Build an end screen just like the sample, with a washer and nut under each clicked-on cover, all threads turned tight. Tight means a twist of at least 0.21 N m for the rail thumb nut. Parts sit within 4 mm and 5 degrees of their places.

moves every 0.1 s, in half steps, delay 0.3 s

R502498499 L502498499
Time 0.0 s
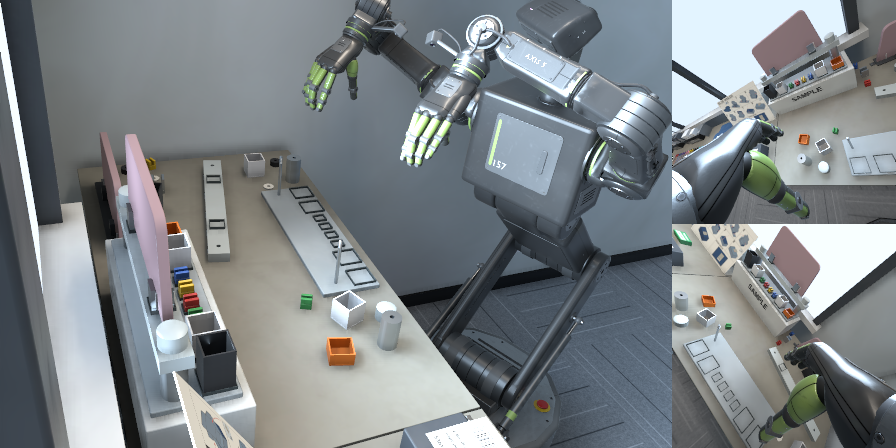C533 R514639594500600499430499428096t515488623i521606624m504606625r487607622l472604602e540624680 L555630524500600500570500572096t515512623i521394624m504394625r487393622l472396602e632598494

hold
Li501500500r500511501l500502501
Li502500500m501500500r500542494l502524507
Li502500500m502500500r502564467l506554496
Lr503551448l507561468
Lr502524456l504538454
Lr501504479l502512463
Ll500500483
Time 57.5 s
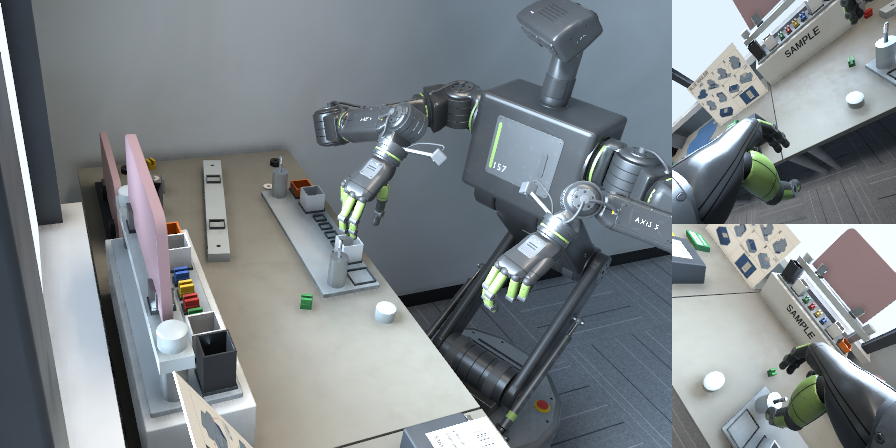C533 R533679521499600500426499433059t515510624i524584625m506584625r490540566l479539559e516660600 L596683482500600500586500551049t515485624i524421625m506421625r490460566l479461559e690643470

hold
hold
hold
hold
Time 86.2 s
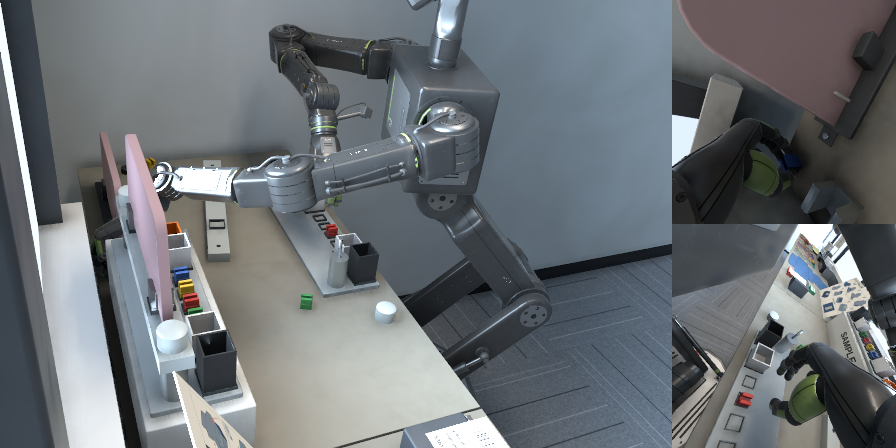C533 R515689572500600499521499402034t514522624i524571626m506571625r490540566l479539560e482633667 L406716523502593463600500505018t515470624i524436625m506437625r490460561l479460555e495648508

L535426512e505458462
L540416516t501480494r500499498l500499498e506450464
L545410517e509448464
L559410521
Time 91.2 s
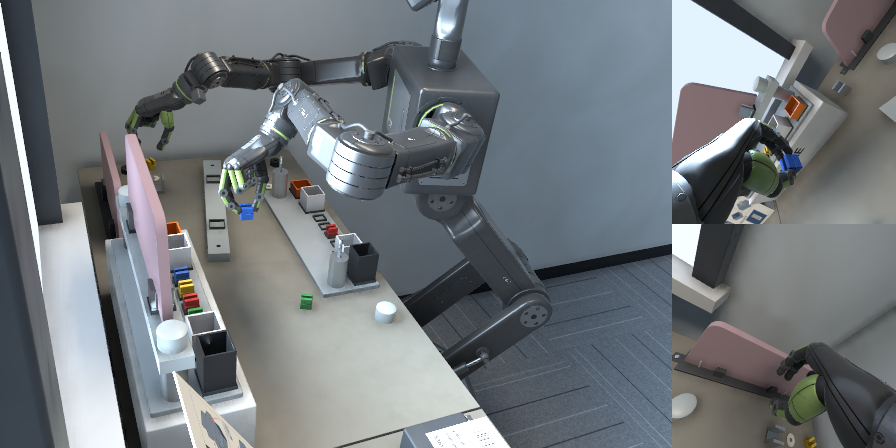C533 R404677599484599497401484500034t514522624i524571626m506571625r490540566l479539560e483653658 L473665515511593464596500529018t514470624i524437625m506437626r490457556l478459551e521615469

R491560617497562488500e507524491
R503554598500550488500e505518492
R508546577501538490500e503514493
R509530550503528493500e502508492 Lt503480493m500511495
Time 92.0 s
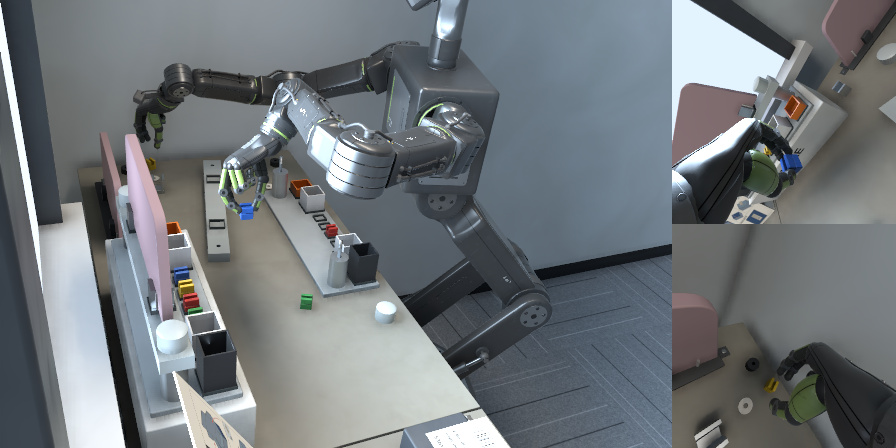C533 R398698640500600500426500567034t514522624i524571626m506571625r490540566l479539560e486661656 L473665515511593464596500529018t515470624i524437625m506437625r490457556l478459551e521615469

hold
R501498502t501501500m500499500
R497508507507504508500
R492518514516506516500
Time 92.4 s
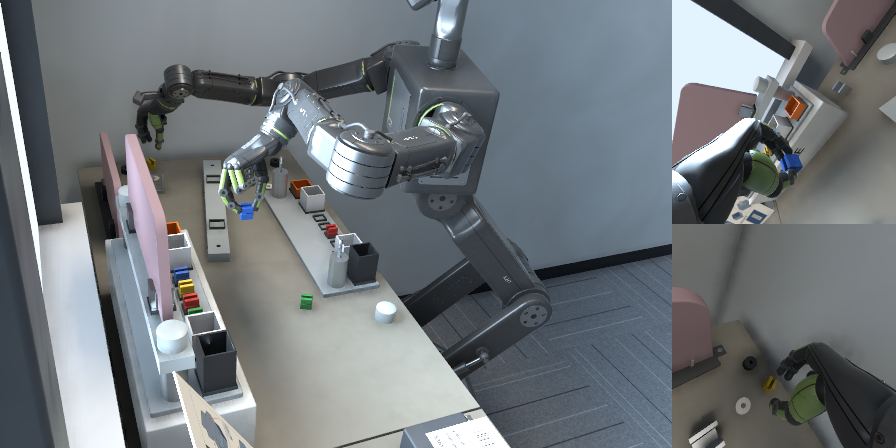C533 R398698640500600500426500568034t514522624i524571626m506571625r490540566l479539560e486662656 L473665515511593464596500529018t515470624i524437625m506437625r490457556l478459551e521615469

R491528517519508521500
R491534520519510521500
R494536517514506515500
R495534512
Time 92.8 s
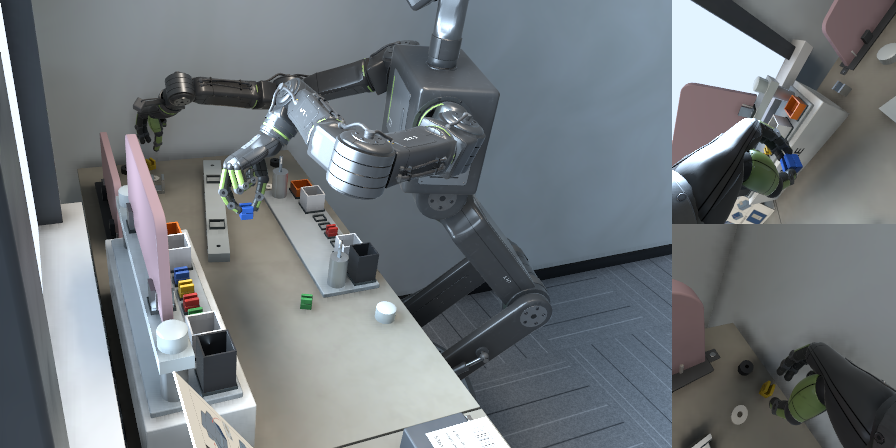C533 R396702643491599510430487570033t515523624i524571626m506571625r490540566l479539560e487664656 L473665515511593464596500529018t515470624i524437625m506437625r490457556l478459551e521615469

R498520508
R502508503
hold
hold
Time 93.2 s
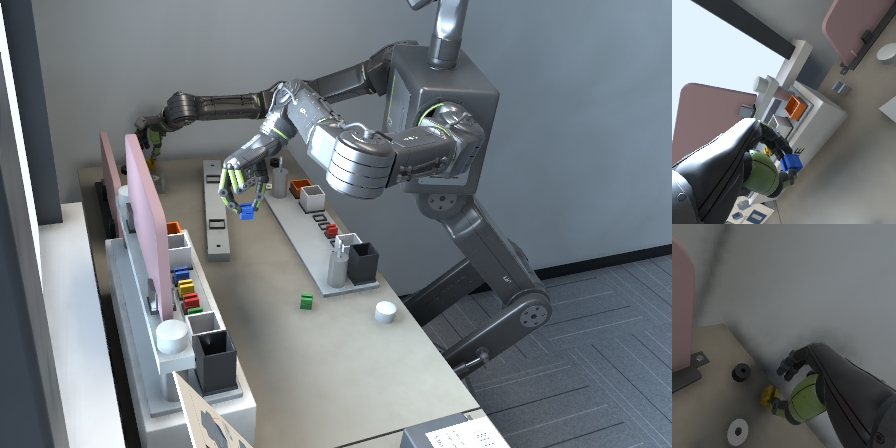C533 R394709646485598516433478571033t515523624i524571626m506571625r490540566l479539560e489667655 L473665515511593464596500529018t515470624i524437625m506437625r490457556l478459551e521615469

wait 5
R502510503
R502522503500502500500t500505500i500494500m500495500
R503528501
R502526499t500505500i500494500m500495500
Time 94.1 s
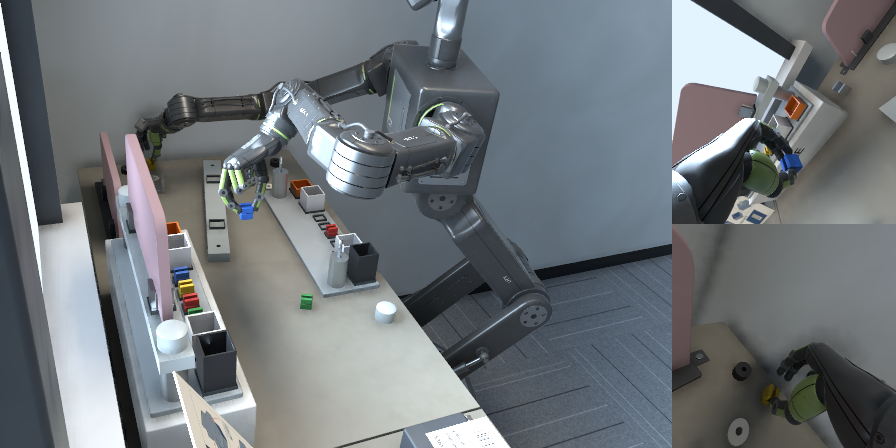C533 R394709646485598516433478571033t515523624i524571626m506571625r490540566l479539560e489668655 L473665515511593464596500529018t515470624i524437625m506437625r490457556l478459551e521615469

R503518501t500504500i500494500m500495500
R503506501t500499500i500494500m500495500
R503500501t500504499i499497499m500498499
Rt501513497i499495498m500496498r500500498l500500498
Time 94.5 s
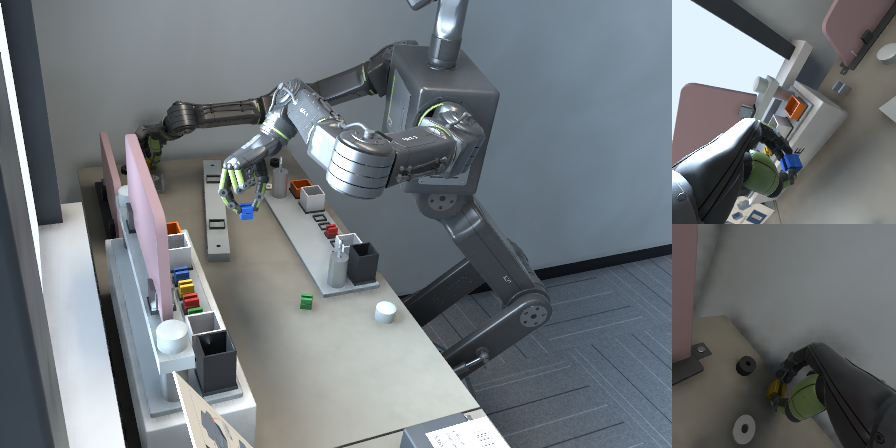C533 R394715647485598516433478571023t515528624i524565626m506566626r490540566l479539560e489669653 L473665515511593464596500529018t515470624i524437625m506437625r490457556l478459551e521615469

Rt502522493i498492497m500493496r500500497l501500497
Rt502522493i498490497m499491496
R503496501t502521493i498488496m499490496r500500497l501501497
R503476498r500500497
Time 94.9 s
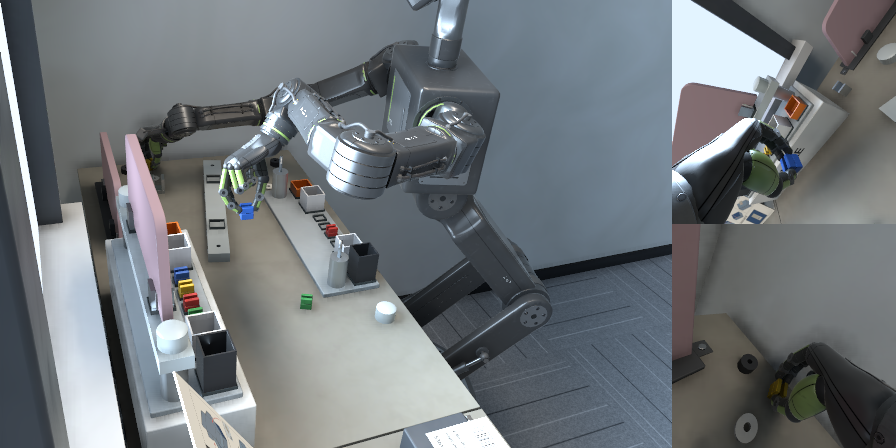C533 R394716647485598516433478571020t515529624i524564626m506564625r490540565l478539559e489669653 L473665515511593464596500529018t515470624i524437625m506437625r490457556l478459551e521615469

R506452494l500500498
R516434484r500500497l500500498
R530428473e497488518
R544424460t502521493r500501497l500501498
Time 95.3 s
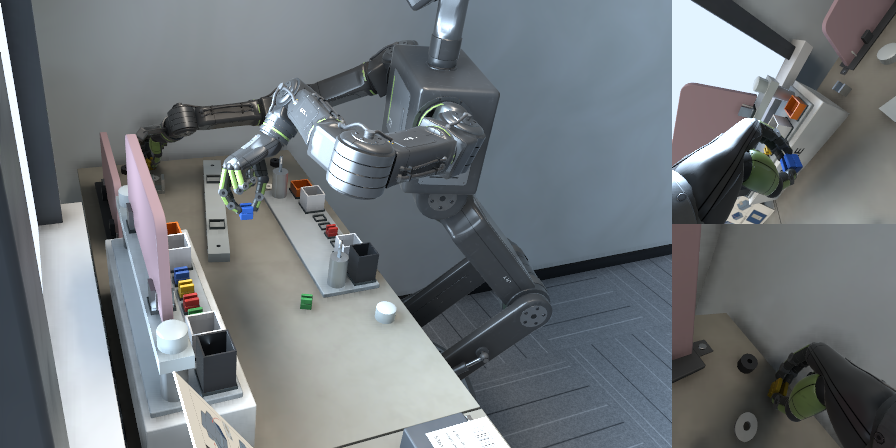C533 R395714646485598516433478571018t515530624i523563625m506563625r490540561l479540556e489669654 L473665515511593464596500529018t515470624i524437625m506437625r490457556l478459551e521615469

R554422449500498500500
R564436439500486500500
R572454434499472498500r499501498l500501498
R580474427499458498500
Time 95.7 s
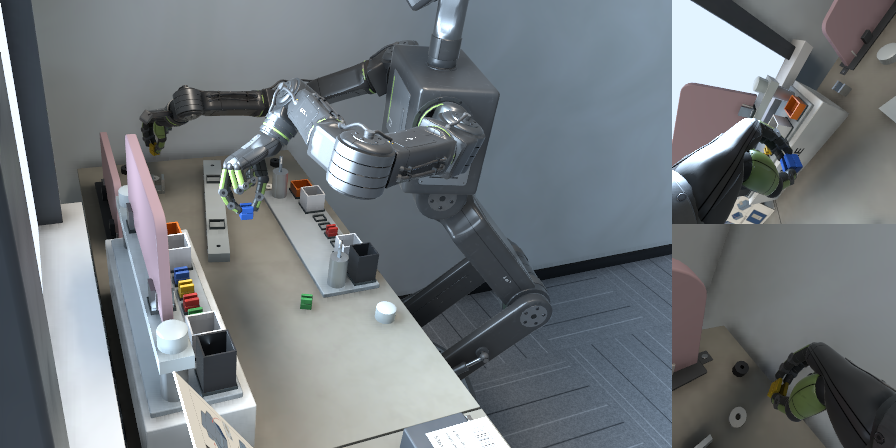C533 R400700641485597516434478571018t515529624i523563625m506563625r490540559l479540553e489667658 L473665515511593464596500529018t515470624i524437625m506437625r490457556l478459551e521615469

R585486419499448498500e524518532
R588494417499444498500r500502499e523516531
R590494416499444498500e520516523
R589496415499444498500e517516513
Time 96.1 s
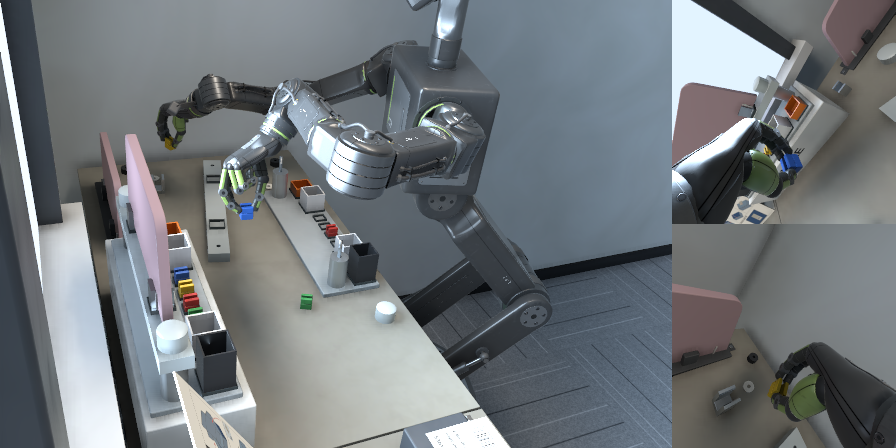C533 R417689624481597511419478554018t515529624i523563625m506563625r490542556l478542551e494671664 L473665515511593464596500529018t515470624i524437625m506437625r490457556l478459551e521615469

R588496413499442498500e514514508
R588498413499442498500e509512504
R589496415499444498500e505510497
R589496415499444498500e502508492
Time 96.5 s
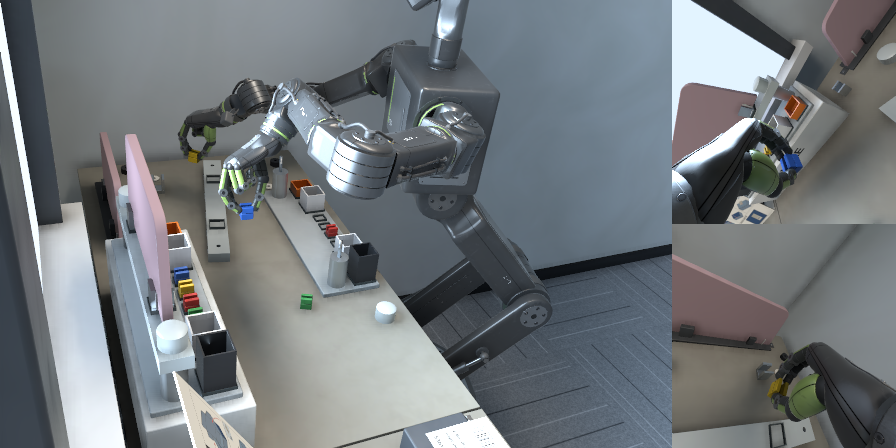C533 R436688606478598503404478516018t515529624i523563625m506563625r490543555l478542551e497674668 L473665515511593464596500529018t515470624i524437625m506437625r490457556l478459551e521615469

R585494419499446498500
R570496433499454498500
R550496452497466499500
R529498474498482501500
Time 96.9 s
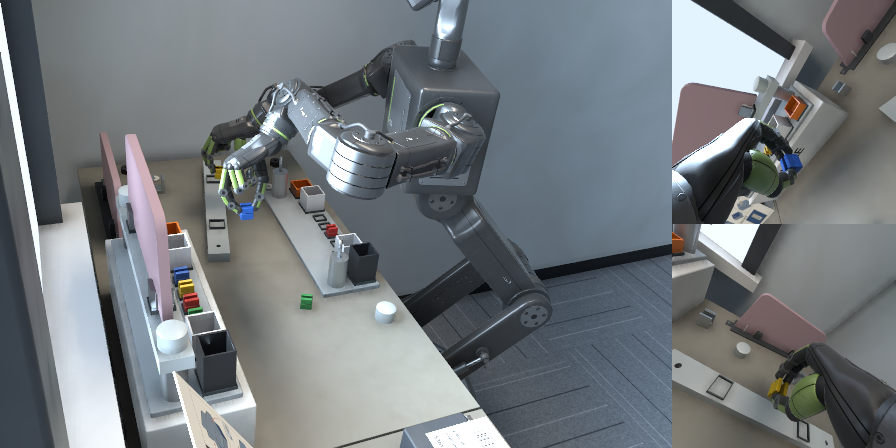C533 R452687590479598495404478481018t515529624i523563625m506563625r490543555l478542551e498676667 L473665515511593464596500529018t515470624i524437625m506437625r490457556l478459551e521615469

R513498490
hold
R503498501499500498500
R501498502
